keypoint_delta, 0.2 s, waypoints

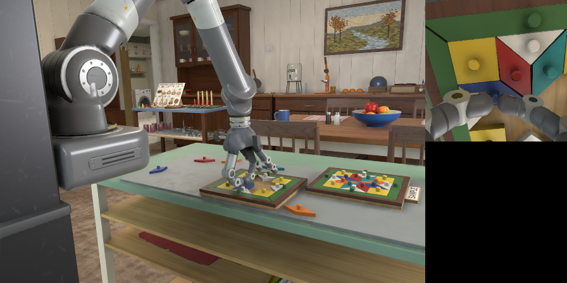R 79 318 937, 2 100 0, 69 -2 72, 4, tips 0 -16 158, 30 126 156, 0 12 160, -30 127 155. Base. Camera 357, -1 19 98, 100 4 0

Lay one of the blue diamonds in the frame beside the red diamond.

R500500500502500503496500496t500501499i500501499m500498499r500500499 B500500500
